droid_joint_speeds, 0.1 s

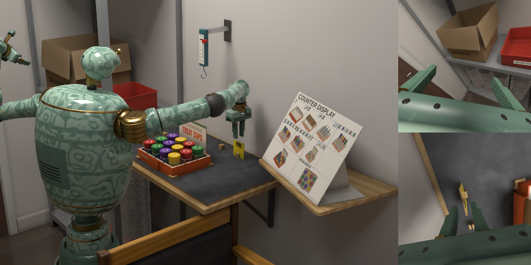R joints 110 34 -109 58 -107 102 -87, 624 -319 118, 1 -1 -100, -97 23 -1, 26. L joints 143 119 -51 115 131 -132 20, 185 631 423, 82 41 -41, 16 -83 -53, 110. Torso joints 302. Base. Camera -1296 -1654 1033, 72 59 -36, 63 -78 -1

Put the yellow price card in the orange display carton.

[-0.14, -0.03, 0.03, -0.08, 0.01, -0.12, 0.02, 0.76, 0.00, 0.00, -0.01, 0.00, -0.01, 0.00, 0.00, 0.00, 0.000, 0.000, 0.000, 0.00]
